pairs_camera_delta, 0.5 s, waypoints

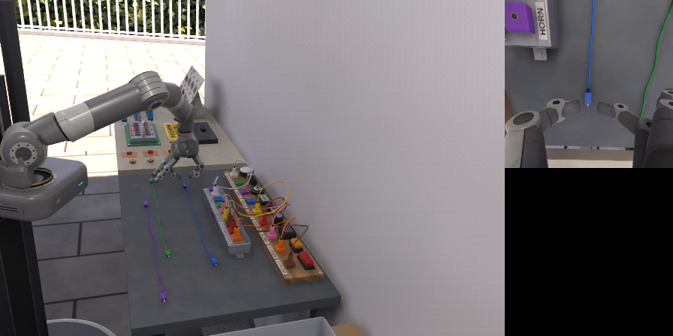R -282 39 1926, -6 92 39, -96 6 -28, 25, tips 0 -25 158, 30 122 159, 0 23 160, -30 123 159. Base. Camera 863, 6 -92 -39

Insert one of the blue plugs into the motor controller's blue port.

position x=-2 y=+47 z=+18 rotation rx=+0.4 ry=-0.2 rz=-0.7 grip=-1 thumb thumb_x=+0 thumb_y=+0 thumb_z=+1 index index_x=+0 index_y=+3 index_z=-3 middle middle_x=+0 middle_y=+0 middle_z=+0 ring ring_x=+0 ring_y=+4 ring_z=-4
